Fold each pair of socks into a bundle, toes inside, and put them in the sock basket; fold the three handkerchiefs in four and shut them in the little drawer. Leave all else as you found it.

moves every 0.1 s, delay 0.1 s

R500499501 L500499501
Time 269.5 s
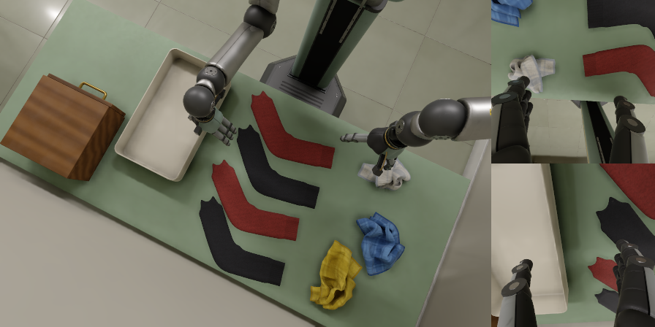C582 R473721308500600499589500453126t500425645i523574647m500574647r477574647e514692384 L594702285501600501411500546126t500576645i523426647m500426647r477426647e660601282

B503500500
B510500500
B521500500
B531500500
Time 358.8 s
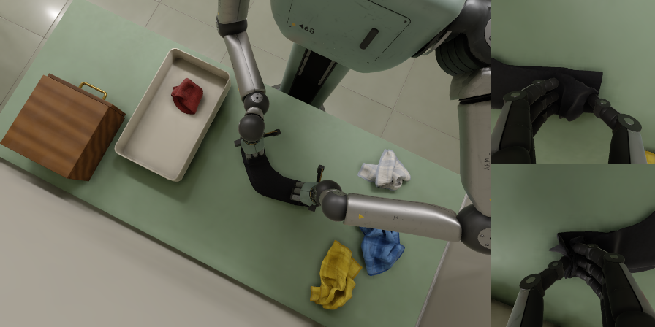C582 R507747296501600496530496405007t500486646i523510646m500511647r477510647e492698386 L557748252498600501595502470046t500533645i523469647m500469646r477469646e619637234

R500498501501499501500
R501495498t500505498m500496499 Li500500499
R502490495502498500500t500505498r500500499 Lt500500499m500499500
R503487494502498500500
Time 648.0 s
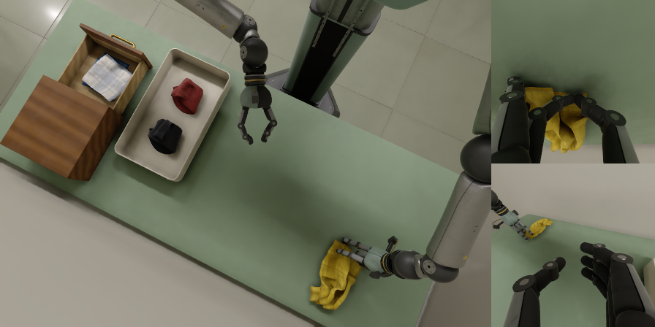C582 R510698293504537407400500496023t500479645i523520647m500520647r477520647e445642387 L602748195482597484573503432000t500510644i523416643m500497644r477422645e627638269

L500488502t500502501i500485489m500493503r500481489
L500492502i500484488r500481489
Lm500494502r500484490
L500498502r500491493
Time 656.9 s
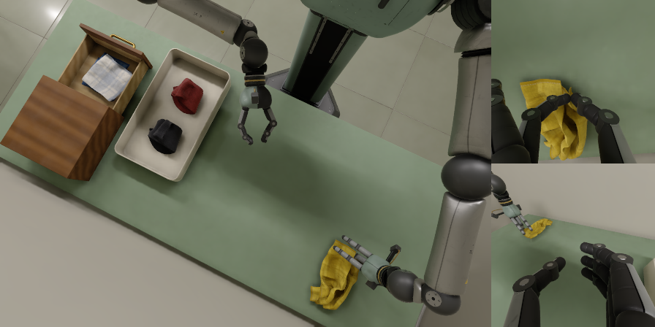C582 R510697293504537407400500496023t500479645i523520647m500520647r477520647e439658388 L601740195498600502575503434000t500505646i523398629m500489643r477396628e623647260

Re503489499 L500486503e496484499
Re503488498 L500483502e497482500
Re504488498 L500480502e497482499
Re504488498 L501480503e498482500
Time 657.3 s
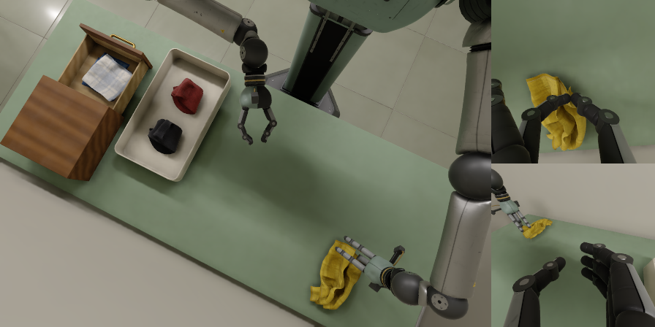C582 R510697293504537407400500496023t500479645i523520647m500520647r477520647e440654388 L601734195498600502575503434000t500505646i523398629m500489643r477396628e623642260

Re504488498 L500479502e498481500
Re504488498 L500478502e498480500
Re504488498 L500479502e498481499
Re504488498 L500481502e498481500
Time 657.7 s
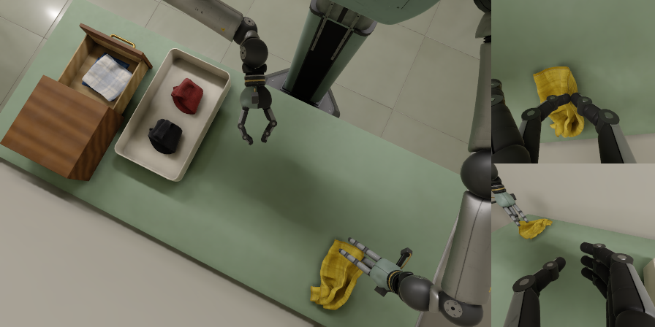C582 R510698293504537407400500496023t500479645i523520647m500520647r477520647e442649388 L601726195498600502575503434000t500505646i523398629m500489643r477396628e624634261

Re505488497 L500483502e496481500
Re505487497 L500485502e494481500
R500499502e505488497 L500488503e493483500
Re503492497 L500491503e495488501
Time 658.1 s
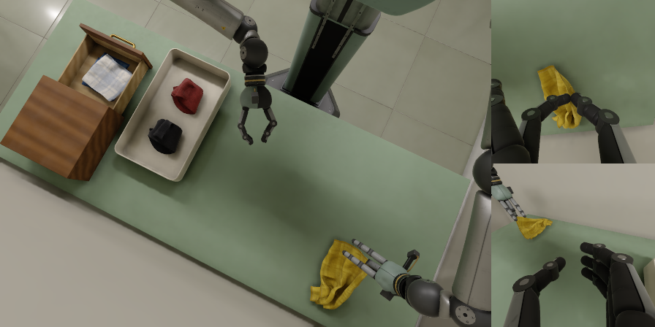C582 R510698293504537407400500496023t500479645i523520647m500520647r477520647e444644387 L601718195498600502575503434000t500505646i523398629m500489643r477396628e624626261

L500494502e497492500
hold
hold
hold
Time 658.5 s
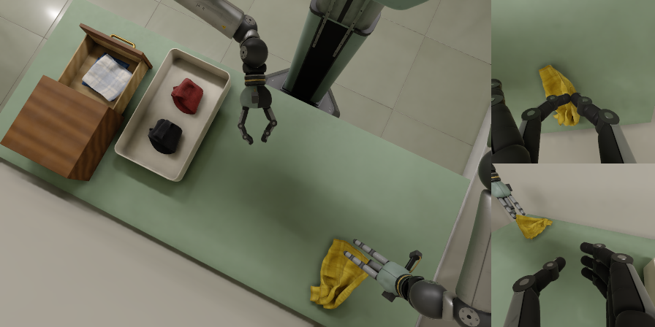C582 R510698293504537407400500496023t500479645i523520647m500520647r477520647e445642387 L601716195498600502575503434000t500505646i523398629m500489643r477396628e623623261

hold
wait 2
Le498504502
L500499503
Le501509504
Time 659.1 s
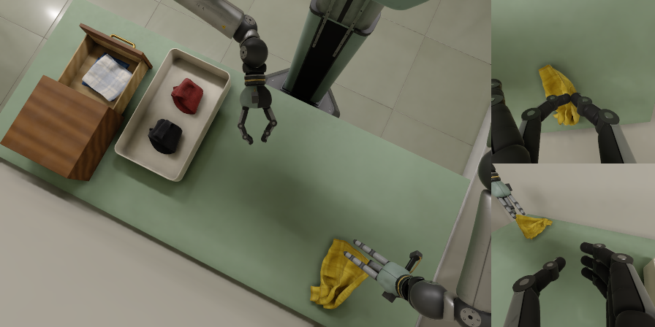C582 R510697293504537407400500496023t500479645i523520647m500520647r477520647e445642387 L600716195498600502575503434000t500505646i523398629m500489643r477396628e623624261

Le501511505
Le500511505
Le499509505
Le499510505
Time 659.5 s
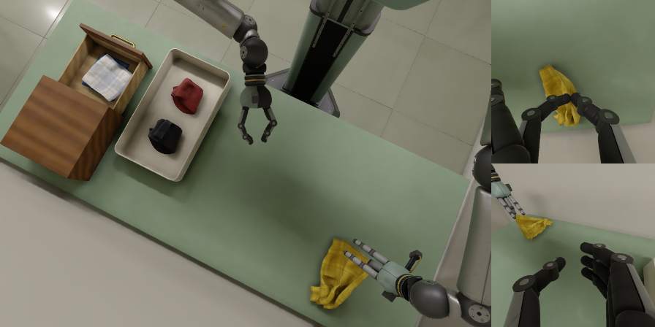C582 R510697293504537407400500496023t500479645i523520647m500520647r477520647e445642387 L601716195498600502575503434000t500505646i523398629m500489643r477396628e624629263

Le499512506
Le498513507
Le497512507
Le496513508
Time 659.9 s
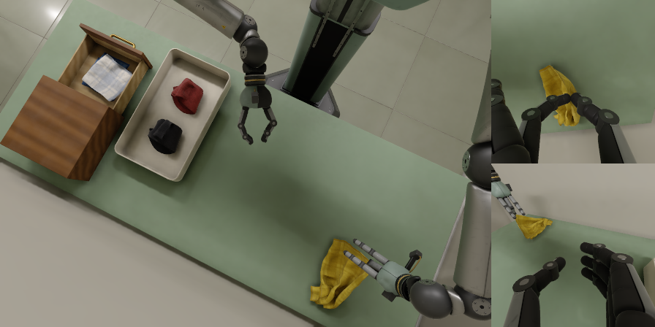C582 R510697293504537407400500496023t500479645i523520647m500520647r477520647e444642387 L601716195498600502575503434000t500505646i523398629m500489643r477396628e624634266

L500499502e495515509
Le494515510
Le492515510
Le492515510
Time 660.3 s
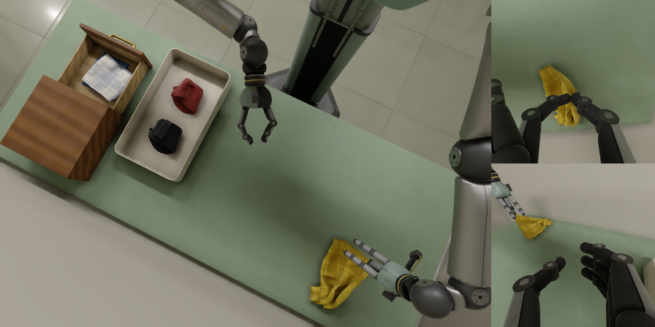C582 R510697293504537407400500496023t500479645i523520647m500520647r477520647e445642387 L601716195498600502575503434000t500505646i523398629m500489643r477396628e622641270

Le491515511
Le491513511
L500499502e492512510
Lm500514494e493511510
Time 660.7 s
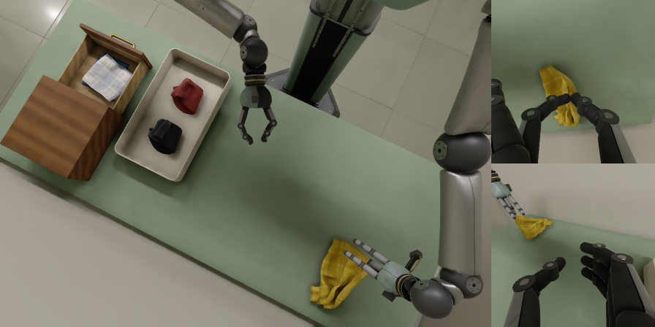C582 R510697293504537407400500496023t500479645i523520647m500520647r477520647e444642387 L601716195498600502575503434000t500505646i523398629m500489644r477396628e619647275

Le493510509
Le493508508
Le494507508
Le495506507
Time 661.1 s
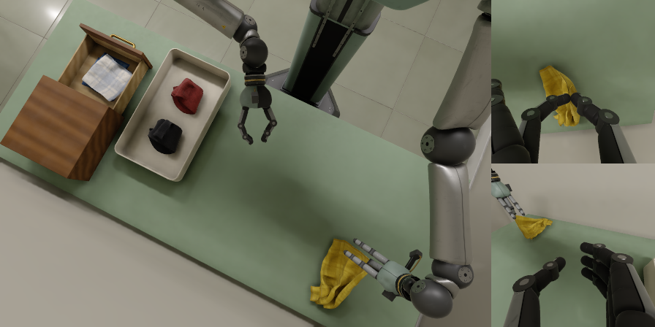C582 R510697293504537407400500496023t500479645i523520647m500520647r477520647e445642387 L601716195498600502575503434000t500505646i523398629m500489644r477396628e615652280

Le495505506
hold
Le496503503
L500493501499498501500
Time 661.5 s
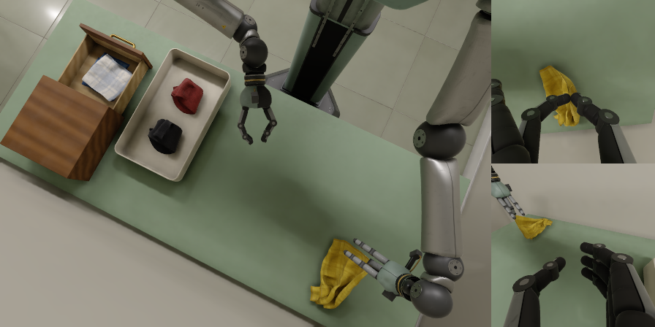C582 R510697293504537407400500496023t500479645i523520647m500520647r477520647e445642387 L601716195498600502575503434000t500505646i523398629m500489644r477396628e614655283

L498485502497496502500
L497477502495495503500
L496472502494494504500
L496468502493492505500
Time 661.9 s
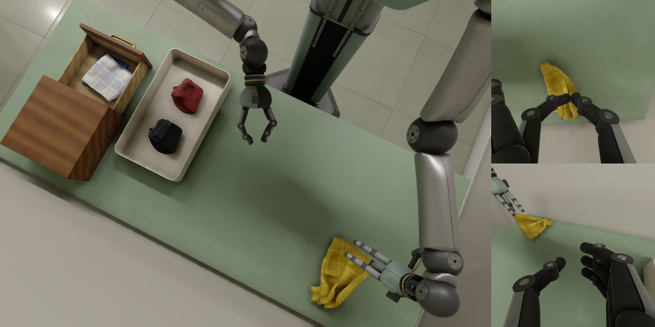C582 R510697293504537407400500496023t500479645i523520647m500520647r477520647e445642387 L600711196495600498578503437000t500505646i523398629m500489644r477396628e611658286

L494466503492491506500
L493466503492491507500
L493468503492491506500
L493469504492491506500
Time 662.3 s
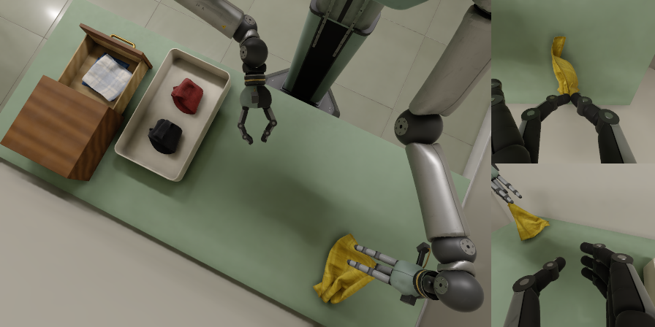C582 R510697293504537407400500496023t500479645i523520647m500520647r477520647e445642387 L597696196487598485585503447000t500505646i523398629m500489644r477396628e605661292

L493471505492491506500
L494473505493491507500
L494474505494490507500
L492475506496489508500
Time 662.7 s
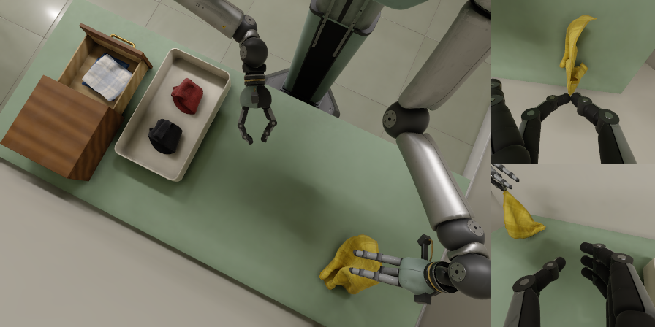C582 R510697293504537407400500496023t500479645i523520647m500520647r477520647e445642387 L594683197480594471591506459000t500505646i523398629m500489644r477396628e600663297

L491476506498488509500
L491476506499488510500
L491477507499488510500e492500504
L491477508499488509500
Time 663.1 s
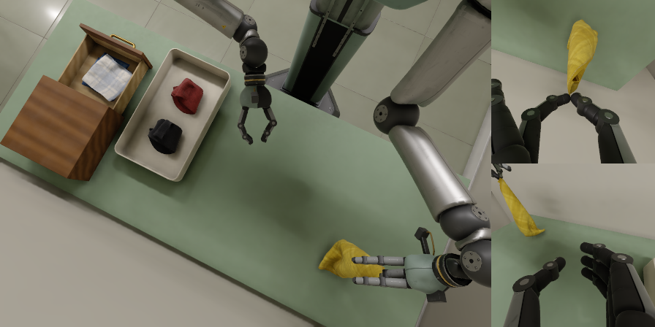C582 R510697293504537407400500496023t500479645i523520647m500520647r477520647e445642387 L589673199474589463595517475000t500505646i523398629m500489644r477396628e594663300

L490478509499488509500
L489480509499487510500
L489481509499487510500
L490483508498488510500
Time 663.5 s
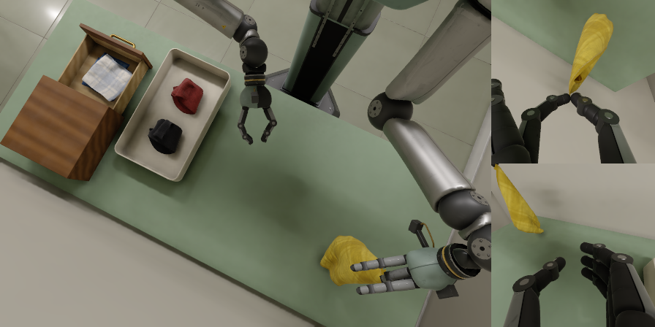C582 R510697293504537407400500496023t500479645i523520647m500520647r477520647e444642387 L585663202469584456595531494000t500505646i523398629m500489644r477396628e591664303

L490485508498488509500
L489487509499488510500
L489490509499488510500
L489492508500488510500
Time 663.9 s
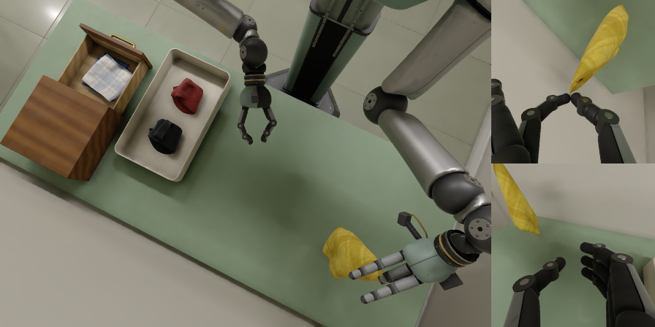C582 R510697293504537407400500496023t500479645i523520647m500520647r477520647e444642387 L580657206466578448589545510000t500505646i523398629m500488644r477396628e589666307

L490493509501488510500
L490493509502488510500
L490494509502488510500
L490494509502489511500
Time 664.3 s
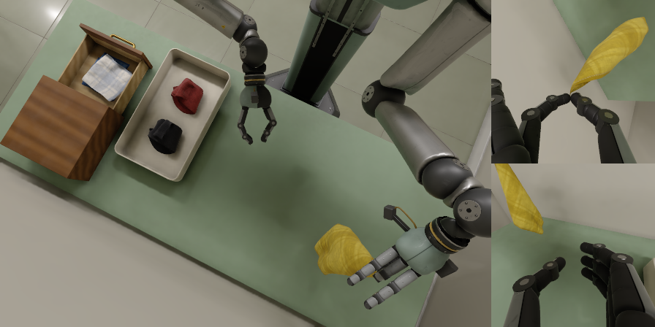C582 R510697293504537407400500496023t500479645i523520647m500520647r477520647e444642387 L574653209465574443578557526000t500505646i523398629m500488644r477396628e591668312

L490495509502489511500
L489494510502488510500
L490495510502488510500
L490495509502489510500
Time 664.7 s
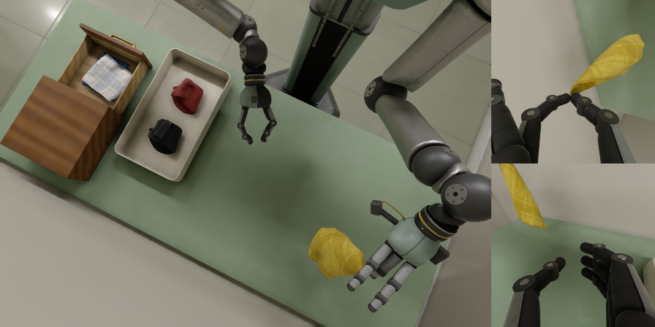C582 R510697293504537407400500496023t500479645i523520647m500520647r477520647e444642387 L569651213464570438561567541000t500505645i523398629m500488644r477396628e594671315

L490496509502489510500
L490496509502488510500
L489496510502488511500
L489496511502488511500
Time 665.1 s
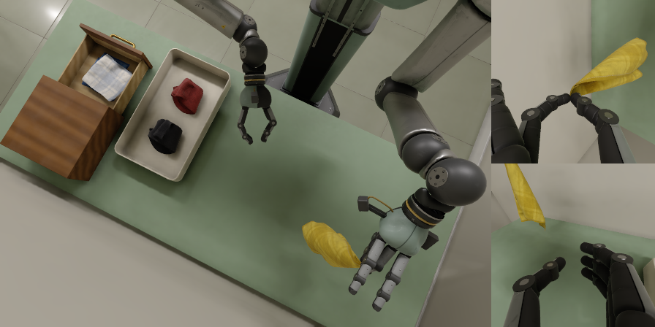C582 R510697293504537407400500496023t500479645i523520647m500520647r477520647e444642387 L564649217465567434542574553000t500505645i523398629m500488644r477396628e603673316

L489496511502489511500
L489497510502489510500
L489498510502488510500
L490498510502488511500
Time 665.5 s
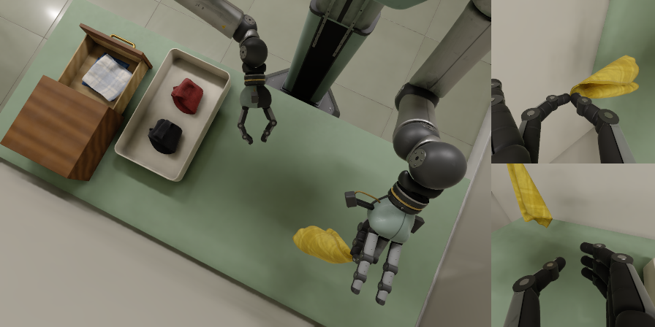C582 R510697294504537407400500496023t500479645i523520647m500520647r477520647e444642387 L559648221467564430520577561000t500504645i523398629m500488644r477396628e618673312

L489498510502489511500
L487498510501489511500
L487498511501488511500
L488498511500488511500
